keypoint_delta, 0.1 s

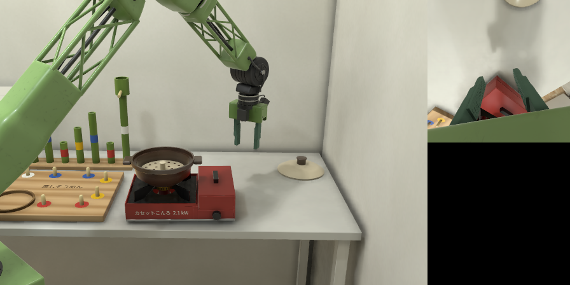R 108 528 1381, -1 100 -1, 87 0 -50, 57. Base. Camera 668, 0 35 94, 100 -1 0

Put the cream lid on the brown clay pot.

R551516530502500502502500502
